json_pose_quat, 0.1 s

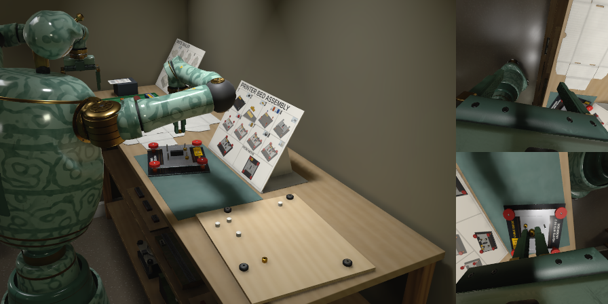R 472 -178 162, 0 0 -100, -80 60 0, 13. L 463 286 239, 0 0 -100, 78 -62 0, 110. Base. Camera -659 -1074 720, 78 48 -41, 53 -85 1
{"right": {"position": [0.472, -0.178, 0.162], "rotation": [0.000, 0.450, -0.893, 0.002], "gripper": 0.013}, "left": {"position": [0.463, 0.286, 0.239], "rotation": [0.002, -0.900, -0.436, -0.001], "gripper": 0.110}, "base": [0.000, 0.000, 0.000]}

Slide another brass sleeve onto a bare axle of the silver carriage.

{"right": {"position": [0.472, -0.129, 0.143], "rotation": [-0.002, 0.454, -0.891, -0.001], "gripper": 0.000}, "left": {"rotation": [0.002, -0.900, -0.436, 0.000]}}
